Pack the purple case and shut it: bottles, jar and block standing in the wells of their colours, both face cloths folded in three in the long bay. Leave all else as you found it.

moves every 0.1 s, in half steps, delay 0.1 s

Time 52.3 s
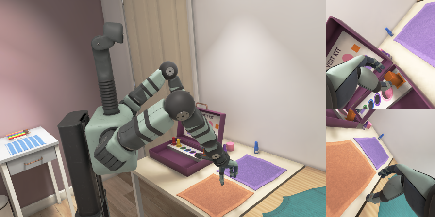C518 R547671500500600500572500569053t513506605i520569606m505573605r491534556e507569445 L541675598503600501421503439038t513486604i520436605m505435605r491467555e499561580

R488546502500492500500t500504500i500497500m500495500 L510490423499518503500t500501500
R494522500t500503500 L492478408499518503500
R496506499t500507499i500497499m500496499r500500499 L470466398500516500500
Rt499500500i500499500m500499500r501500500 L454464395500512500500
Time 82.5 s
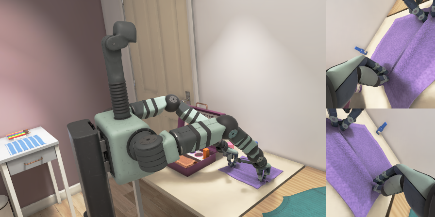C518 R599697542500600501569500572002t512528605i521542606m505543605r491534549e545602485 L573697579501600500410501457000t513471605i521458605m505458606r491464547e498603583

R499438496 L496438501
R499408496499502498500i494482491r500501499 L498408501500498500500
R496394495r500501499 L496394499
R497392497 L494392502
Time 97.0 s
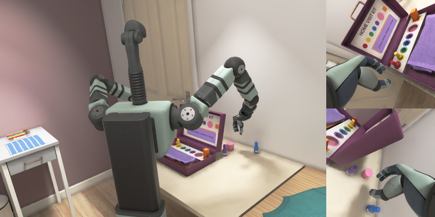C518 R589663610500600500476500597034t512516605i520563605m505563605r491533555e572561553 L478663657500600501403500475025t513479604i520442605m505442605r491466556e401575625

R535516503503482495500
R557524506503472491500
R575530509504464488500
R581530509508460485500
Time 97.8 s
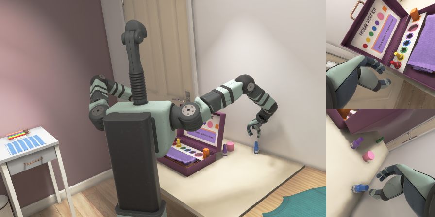C518 R614674613513599510440500580034t513516605i520563605m505563605r491533555e583584555 L479664658500600501403500475025t513479604i520442605m505442605r491466556e401575625

R500500500501498497500
hold
hold
hold
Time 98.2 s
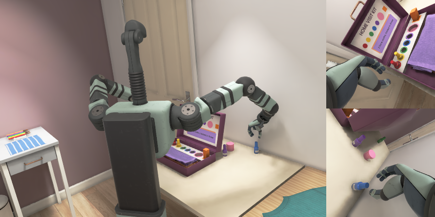C518 R614674614514598511439500579034t513516605i520563605m505563605r491533555e584585556 L478664658500600501403500475025t513479604i520442605m505442605r491466556e401575625

hold
hold
R495496497
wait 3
R501516496t500504500i500496500m500497500
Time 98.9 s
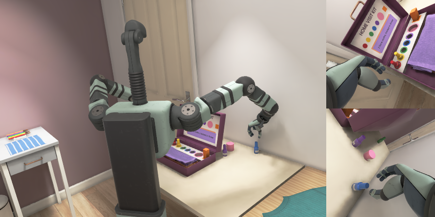C518 R614674613514598511439500579034t513516605i520563605m505563605r491533555e583584556 L478664658500600501403500475025t513479604i520442605m505442605r491466556e401575625

R504536492t500505500i500495500m500495500
R503544495t500502500i500499500m500499500
R499542498t500507498i500497499m500497499r500500499
R497534497t500501500i500499500m500499500r500500501
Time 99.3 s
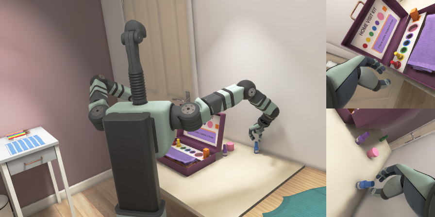C518 R615681613514598511439500579027t513520604i520559605m505560605r491533555e585592556 L478664658500600501403500475025t513479604i520442605m505442605r491466556e401575625

R497524497t500505499i500497499m500497499r500501500
R496512499t501508498i499495499m500496499r500501498
Rt500498501i500501501m500500501r501500500
Ri500502501r500500501
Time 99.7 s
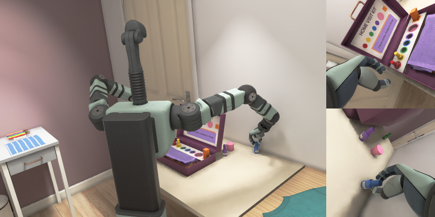C518 R615686613514598511439500579018t513525603i520556604m505557604r491534554e585595557 L478664658500600501403500475025t513479604i520442605m505442605r491466556e401575625

Rt499497502i500501501m500500501
Rt500503500i500496500m500496500r500500501
Rt500506500i500494500m500495500
Rt500506500i500494500m500495500
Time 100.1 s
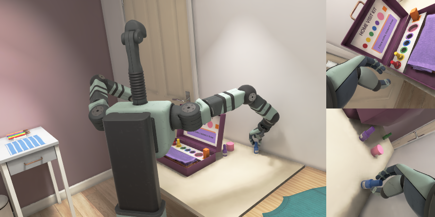C518 R615686613514598511439500579020t512523605i520556606m505556605r491534555e585595557 L478664658500600501403500475025t513479604i520442605m505442605r491466556e401575625

Rt500505500i500494500m500495500
Rt500500499i500499500m500495500
Rt500500499m500495500
Rt501506499i500496499m500499499
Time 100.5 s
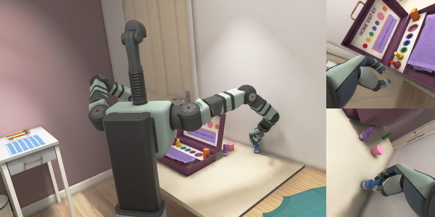C518 R615686613514598511439500579012t512526605i520552606m505550606r492534556e585595557 L478664658500600501403500475025t513479604i520442605m505442605r491466556e401575625

Rt501513497i499493498m500498498r500500498
Rt501515496i499493498m500497498
Rt501513496i499493498m500496498r500500497
Rm500495498
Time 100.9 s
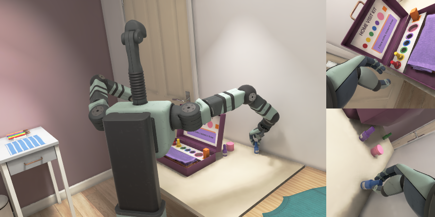C518 R615686613514598511439500579010t512528605i520551606m505550605r492534554e585595557 L478664658500600501403500475025t513479604i520442605m505442605r491466556e401575625

Ri498492498r500500498
Rr500500498
hold
Rr500500498
hold
Rt502512496i499492497r500500498
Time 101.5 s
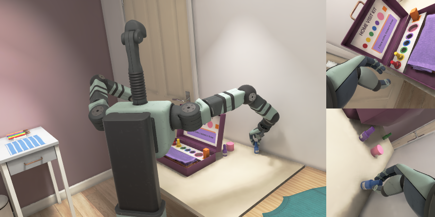C518 R615686613514598511439500579010t512528605i520551606m506550605r492534550e585595557 L478664658500600501403500475025t513479604i520442605m505442605r491466556e401575625

Rt502513496r500501498
R497496497
R497484497500502500500i498492497m499494497r500501499
R495470497r500501499
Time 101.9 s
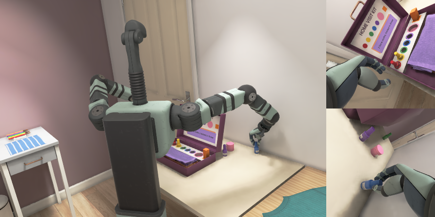C518 R615686613514598511439500579009t512528605i521550606m506550605r492535548e585595557 L478664658500600501403500475025t513479604i520442605m505442605r491466556e401575625

R485466494500506500500t503514495
R473466488500512500500m500495498
R453460478500520500500t503515495i498491497
R434454467500528500500m500494498
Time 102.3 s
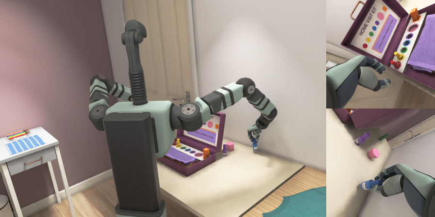C518 R609678610514598510447500585009t513528604i520551606m505550605r492536547e582581556 L478664658500600501403500475025t513479604i520442605m505442605r491466556e401575625

R416454457500534500500t502515495
R402454448500534500500
R396458448498526501500i498490496
R395462451499514503500e455434479
